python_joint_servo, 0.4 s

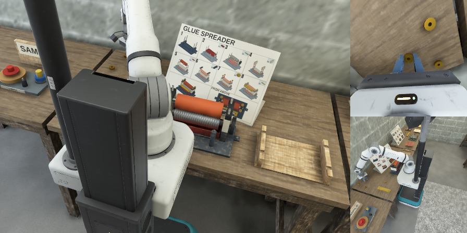R joints -29 53 85 0 41 54, 600 301 45, 0 1 -100, 42 91 1, 25. Torso joints 561. Base. Camera -502 -229 794, 72 19 -67, 31 -95 6
arm.servo_j([-0.508, 0.928, 1.490, 0.003, 0.715, 0.944])
arm.gripper.move(0.025)
torso.move(0.561)
base.move(0.000, 0.000, 0.000)

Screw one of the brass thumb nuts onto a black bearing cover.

arm.servo_j([-0.429, 0.726, 1.749, -0.001, 0.665, 0.551])
arm.gripper.move(0.016)
